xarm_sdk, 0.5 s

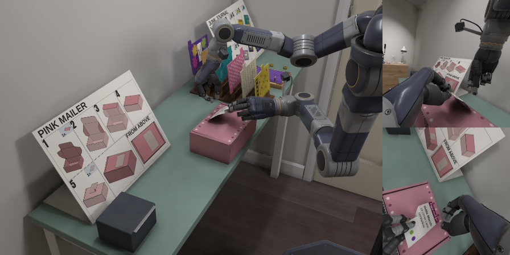R 575 -38 150, -34 -16 -93, 77 52 -37, 6, tips 15 36 124, 24 57 125, 6 57 125, -10 40 66, -21 39 59. L 488 -6 144, 89 7 -45, -20 -82 -53, 0, tips 15 -43 124, 24 -50 126, 6 -51 125, -10 -41 59, -22 -40 54. Base. Camera 75 1045 815, 40 -73 -56, -88 -48 -1
right.set_servo_cartesian([574.5, -37.7, 149.9, -158.0, -3.0, 122.6])
right.set_gripper_position(53)
right.move_thumb(15.0, 36.4, 124.4)
right.move_index(24.1, 57.2, 124.9)
right.move_middle(6.4, 57.5, 125.3)
right.move_ring(-9.9, 40.1, 66.1)
right.move_little(-21.3, 39.2, 59.2)
left.set_servo_cartesian([487.8, -5.6, 144.4, -130.0, -46.0, -54.1])
left.set_gripper_position(0)
left.move_thumb(15.3, -43.4, 123.8)
left.move_index(24.2, -50.2, 125.7)
left.move_middle(6.2, -50.9, 125.2)
left.move_ring(-9.9, -41.5, 59.2)
left.move_little(-21.7, -40.0, 54.0)
base.move(0.0, 0.0, 0.0)

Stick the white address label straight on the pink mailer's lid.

right.set_servo_cartesian([574.5, -37.8, 149.8, -158.1, -3.0, 122.4])
right.set_gripper_position(55)
right.move_thumb(15.0, 36.7, 124.3)
right.move_index(24.2, 57.3, 125.0)
right.move_middle(6.3, 57.8, 125.2)
right.move_ring(-10.0, 40.2, 66.5)
right.move_little(-21.1, 39.2, 59.3)
left.set_servo_cartesian([487.8, -5.8, 144.4, -130.0, -46.0, -54.1])
left.move_thumb(14.3, -45.4, 122.8)
left.move_index(23.2, -46.2, 124.7)
left.move_middle(7.1, -53.1, 125.2)
left.move_ring(-10.0, -41.5, 59.2)
left.move_little(-21.4, -40.0, 53.8)
base.move(0.0, -0.1, 0.0)
